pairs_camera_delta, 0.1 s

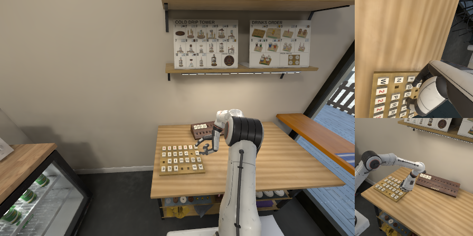R 163 227 899, -81 45 37, 45 89 -9, 24, tips 22 35 176, 21 99 178, 9 62 105, -14 57 94, -30 55 85. Base. Camera 805, 0 -82 -57

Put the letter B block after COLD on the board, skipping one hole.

position x=-11 y=+19 z=-18 rotation rx=-11.1 ry=+14.7 rz=-3.8 grip=-1 thumb thumb_x=+0 thumb_y=+0 thumb_z=+0 index index_x=+0 index_y=-2 index_z=+0 middle middle_x=+0 middle_y=+0 middle_z=+0 ring ring_x=+0 ring_y=+0 ring_z=+0 little little_x=+0 little_y=+0 little_z=+0 | base forward=+0 left=+0 turn_left=+0.0
